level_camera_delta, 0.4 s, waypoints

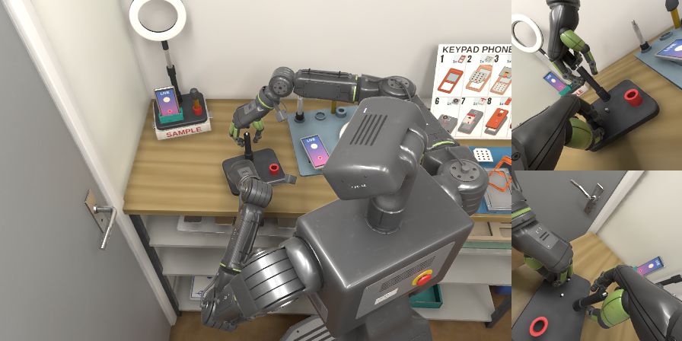R -74 1039 942, -1 100 0, -99 -1 -13, 25, tips 15 27 124, 24 67 125, 7 67 125, -10 40 66, -21 40 59. L -83 1117 845, -10 96 28, 31 29 -90, 0, tips 15 -41 123, 24 -56 125, 6 -56 125, -10 -40 66, -22 -39 60. Base. Camera 1148, -4 78 62, 100 5 0

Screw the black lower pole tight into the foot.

R499502502500434500490t500504500i500495500m500495500l500499501 L500516500498500500517t501517504i500500500m500500500r500500500l500500500 B500500500
